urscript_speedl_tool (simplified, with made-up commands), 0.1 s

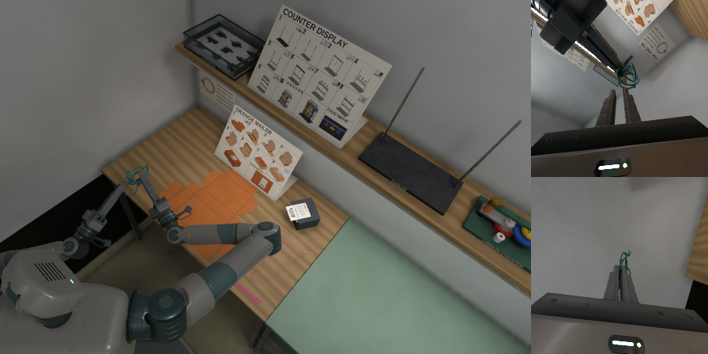R -345 1166 762, -59 -24 77, -15 97 19, 5. L -418 1155 708, 49 -33 81, -42 72 55, 16. Base. Camera 2308, 9 82 57, 99 -11 0

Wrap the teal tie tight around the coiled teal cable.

right: speedl(in_tool([0.002, -0.002, -0.004, 0.00, 0.00, 0.00]), a=5)
right: rq_move(255)
left: speedl(in_tool([-0.028, -0.030, 0.016, 0.69, 1.01, 0.07]), a=5)
left: rq_move(226)
set_base([0.000, 0.000, 0.00])
